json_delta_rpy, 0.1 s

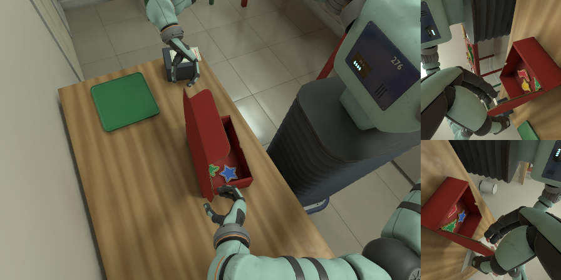R 545 -185 210, 41 67 -62, -87 48 -6, 31, tips 13 17 105, 17 61 106, 4 61 105. L 551 180 210, 39 -68 -62, 89 46 5, 32, tips 13 -17 104, 18 -62 105, 3 -61 105. Base. Camera 628 311 759, -17 -45 -87, -96 28 5

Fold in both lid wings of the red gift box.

{"right": {"position": {"x": -2.3, "y": 5.5, "z": -7.5}, "rotation": {"roll": -0.1, "pitch": -0.7, "yaw": 0.0}, "grip": 0.27}, "left": {"position": {"x": -0.5, "y": -6.2, "z": -6.9}, "rotation": {"roll": -0.3, "pitch": -0.7, "yaw": 0.0}, "grip": 0.28}}
